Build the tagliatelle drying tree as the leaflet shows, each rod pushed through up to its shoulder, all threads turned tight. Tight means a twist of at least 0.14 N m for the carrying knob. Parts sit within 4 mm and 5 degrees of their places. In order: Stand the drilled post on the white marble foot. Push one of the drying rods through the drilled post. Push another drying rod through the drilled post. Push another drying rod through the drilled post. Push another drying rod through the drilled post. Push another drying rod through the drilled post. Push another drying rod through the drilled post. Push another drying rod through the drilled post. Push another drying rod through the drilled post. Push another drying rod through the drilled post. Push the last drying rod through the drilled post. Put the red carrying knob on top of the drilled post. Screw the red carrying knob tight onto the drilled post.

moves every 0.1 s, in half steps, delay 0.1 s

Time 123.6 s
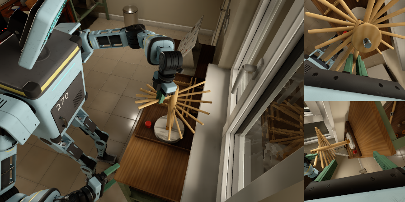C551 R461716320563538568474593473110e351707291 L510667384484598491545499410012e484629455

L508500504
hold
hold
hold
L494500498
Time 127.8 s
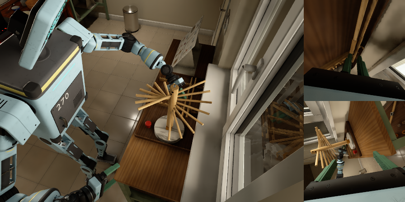C551 R461716320563538568474593473110e351707291 L553735439550557434561423480017e463677512

hold
hold
L502508496
L504516492
L508524488
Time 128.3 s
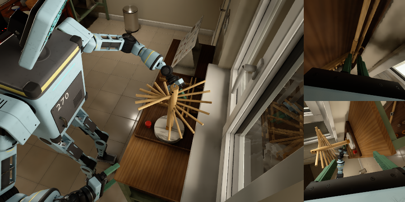C551 R461716320563538568474593473110e351707291 L553736438550557434561423480017e463677511

L510526486
L510522486
L510514486500500498500
L508508488
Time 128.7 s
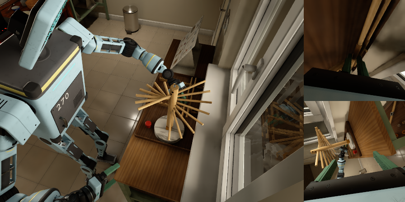C551 R461716320563538568474593473110e351707291 L555741435550557434561423480017e464682507

L506506494
hold
L500502500500500500484
L500500500
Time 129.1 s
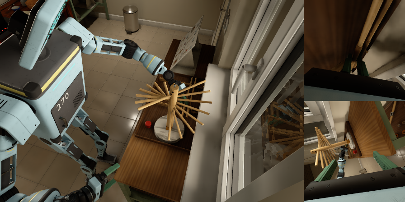C551 R461716320563538568474593473110e351707291 L556742434550556434560423480017e465683504

hold
hold
L500498500
L500490500
L496478502500500502500
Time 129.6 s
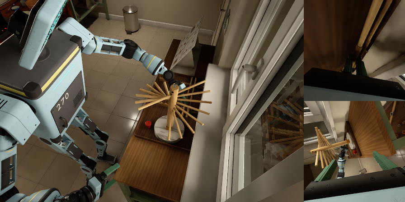C551 R461716320563538568474593473110e351707291 L556742434550556434560423480012e465683504

L478470511504506510500
L455464523510512518500e499448542
L427460528511518528500e493440552
L405454526509524534500e483444554
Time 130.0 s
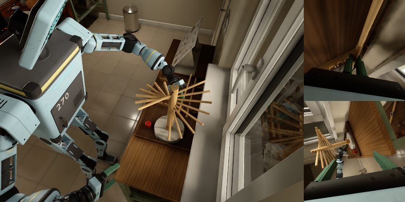C551 R461716320563537568474593473110e351707291 L549735437540563434566430473012e465676510

L394450520507526536500e481450548
L392442512505526536500
L390440503505526538500
L392434498505526538500
